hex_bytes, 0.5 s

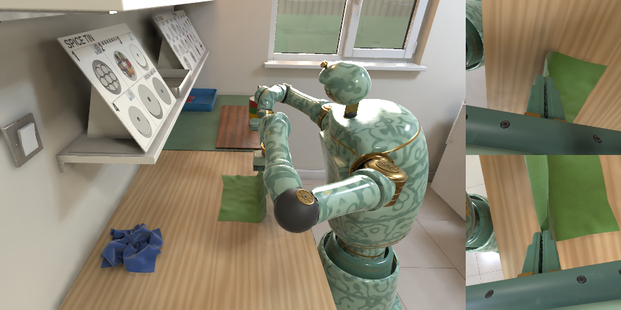R 135 536 1060, -2 88 -47, -100 -1 2, 2. L 126 530 784, 1 100 6, -100 1 2, 2. Base. Camera 676, 1 47 88, 100 -2 0

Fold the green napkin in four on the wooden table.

7D39C48088FC806810FA682F9938328F987F7FAFB0800800800
